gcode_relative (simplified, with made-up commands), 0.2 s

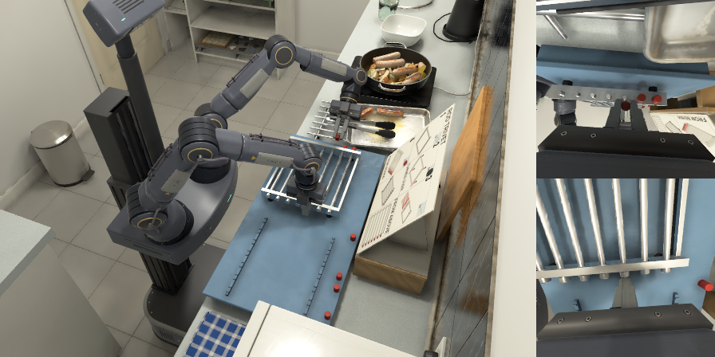R 480 13 97, 0 0 -100, 100 0 0, 0. L 482 368 115, 0 -84 -55, 100 0 1, 15. Base. Camera 744 -814 1164, -29 62 -73, 92 38 -5

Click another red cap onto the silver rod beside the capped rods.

T1 G91 G1 X-0.2 Y6.9 Z0.5
T2 G91 G1 X-0.1 Y-5.9 Z-15.6 A-0.5 B0.2 C-0.1 S0.2
